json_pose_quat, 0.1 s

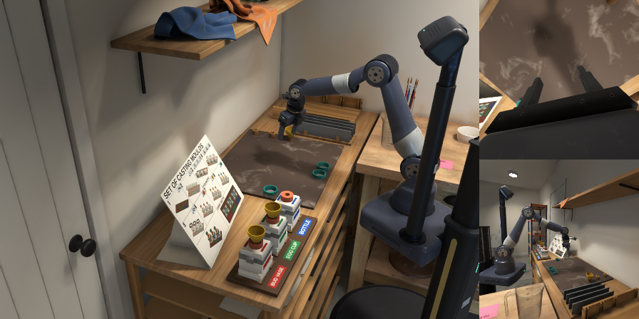R 585 174 165, 25 3 -97, 11 -99 0, 72. Base. Camera -743 1324 1050, 72 -49 -50, -57 -82 -1
{"arm": {"position": [0.585, 0.174, 0.165], "rotation": [0.006, -0.990, -0.056, -0.127], "gripper": 0.072}, "base": [0.000, 0.000, 0.000]}

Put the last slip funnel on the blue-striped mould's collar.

{"arm": {"position": [0.629, 0.129, 0.156], "rotation": [0.000, -0.993, -0.030, -0.117]}}
